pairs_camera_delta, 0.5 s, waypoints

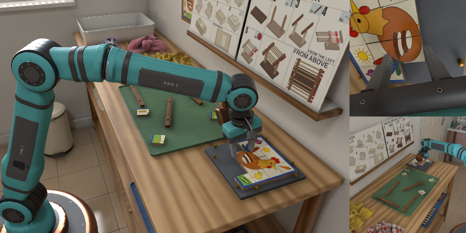R 218 110 931, 16 79 59, -92 34 -21, 52. Camera 646, 0 -84 -55

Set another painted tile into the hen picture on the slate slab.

position x=-23 y=-85 z=+65 rotation rx=-2.2 ry=+5.0 rz=+13.3 grip=+4
